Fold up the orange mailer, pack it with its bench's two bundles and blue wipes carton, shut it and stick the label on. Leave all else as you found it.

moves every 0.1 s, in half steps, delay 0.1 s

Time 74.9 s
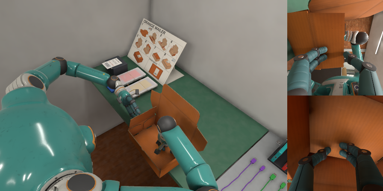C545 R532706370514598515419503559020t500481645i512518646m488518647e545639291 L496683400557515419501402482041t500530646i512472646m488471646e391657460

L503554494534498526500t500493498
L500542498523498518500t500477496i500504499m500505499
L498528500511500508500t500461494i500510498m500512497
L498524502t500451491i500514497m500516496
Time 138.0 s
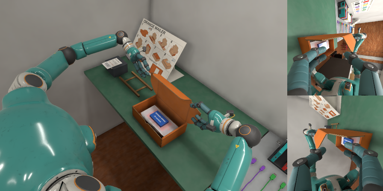C545 R555656384450542575534590472046t500468646i512531646m488531647e541656285 L505657451559542431517410459046t500532645i512469647m488469647e402643463

R517504497521474445500t500505499i500497500m500497500 L503504519548526467500t500496499i500504499m500503499
R517506497519474444500t500502500m500498500 L503504519548524467500t500497500i500502500m500502500e504490503
R517504497519476446500t500505499i500497500m500496499 L501504518548524467500t500495499i500504499m500504499
R517504497519476446500t500509498i500494499m500493499 L501504518548524467500t500499500i500501500m500502500
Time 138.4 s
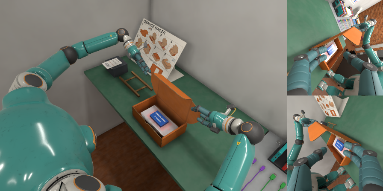C545 R559657383454551573569572493041t500471645i512530646m488529647e542654286 L506658455558551436487428431041t500530645i512472646m488471646e404641463

R517504497519476444500t500510498i500493499m500492499 L501504518548524467500t500496500i500503500m500503500
R517506497521476445500t500499500i500501500m500501500 L501504518550524468500t500500501i500501501m500501501
R517506495521476447500t500495502i500501501m500503501 L501504516548524467500t500497500i500502500m500502500
R517506495519476446500i500501501m500503501 L501506516548524467500t500500501i500501500m500501500
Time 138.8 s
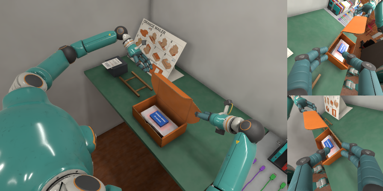C545 R563658383464557573592536517028t500479644i512524646m488523646e542654285 L506659460560558445458464416035t500526645i512474647m488474646e403641463

R514508500519476446500t500498501 L504510515548524467500
R507514505518476448500 L507514507544524469500t500501500
R497524516514482462500 L515524492532516477500
R485530528507490479500 L526530478518508487500
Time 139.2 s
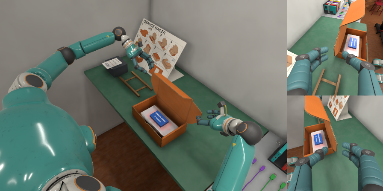C545 R566660383474560576593493537035t500474646i512526647m488526647e541655283 L507661463566560454439507421035t500526646i512475647m488475646e401644463

R478536535 L529534470509504495500
R476534533500500498500t500505500i500496500m500495500 L525532472t500496500i500504500m500504500
R485518520i500495500 L513520482500500500500t500495500i500505500m500505500
Rt500506500i500495500m500494500 L503506494t500495500i500505500
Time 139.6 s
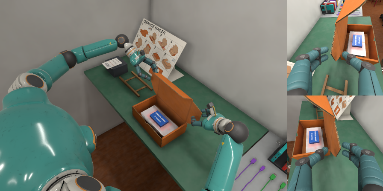C545 R562667390476559577590483541033t500475646i512525647m488525647e540660285 L512668457567560457436518425033t500526645i512476647m488475646e403648462

Rt500506500i500495500m500494500 Lt500495500i500505500m500505500
Rt500506500i500495500m500494500 Lt500495500i500505500m500505500
Rt500506500i500495500m500494500 Lt500495500i500505500m500505500
Rt500506500i500495500m500494500 Lt500495500i500505500m500505500
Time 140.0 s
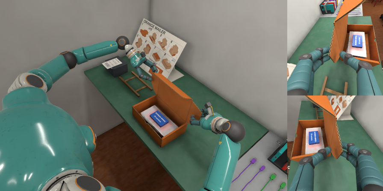C545 R561667390477559577590483540019t500482646i512518647m488518647e539660285 L513669456568559457436518425021t500519645i512482647m488481646e403649462

Rt500505500i500495500m500494500 Lt500495500i500505500m500505500
Rt500505500i500495500m500494500 Lt500495500i500505500m500505500
R500502500t500505500i500494500m500494500 Lt500495500i500505500m500505500
Rt500505500i500494500m500494500 Lt500495500i500505500m500505500
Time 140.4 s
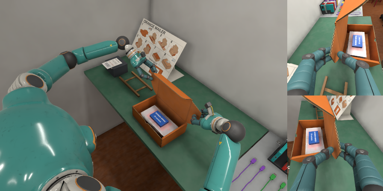C545 R561667390477559577590483540008t500488646i512513647m488512647e539660285 L513669456568559457436518425010t500514645i512487647m488486647e403649462

Rt500505500i500494500m500497500 Lt500495500i500505500m500505500
R500500500t500502499i500499499m500497499 Lt500495500i500501500m500505500
Rt500509495i500494497m500491496 Lt500499499i500502499m500501499
Rt500516491i500487494m500485493 Lt500492496i500508497m500506497
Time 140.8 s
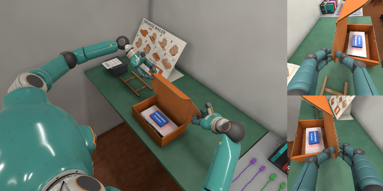C545 R561668390477559577590483540000t500491646i512509647m488508648e539660285 L513669456568559457436518425001t500509646i512490647m488491647e403648462

Rt500521488i500483492m500482491 Lt500484492i500514494m500512494
R498500500500504500500i500484492 L500500498500496502500t500480488i500517491m500516492
R489500494495522505500 L492502489497478508500t500481489i500516492
R477502490488542510500m500482491e494508465 L483502477492460513500t500481489i500517492m500516492
R467502489488548514500 L482502471485454516500
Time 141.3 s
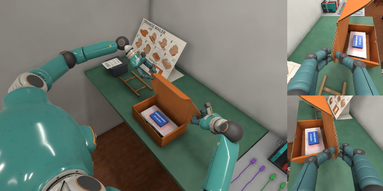C545 R560668390481560577593485534000t500493645i512507646m488507647e539661283 L512669455569561461442515420000t500507644i512492646m488492646e400648462

R466502495489548520500 L487504468481454515500t500482490i500516493m500517492
R465502500490548525500 L492504464479454515500
R463502504494548527500i500487494m500480490 L494504461475454514500
R462504510499546528500 L500506462472456510500
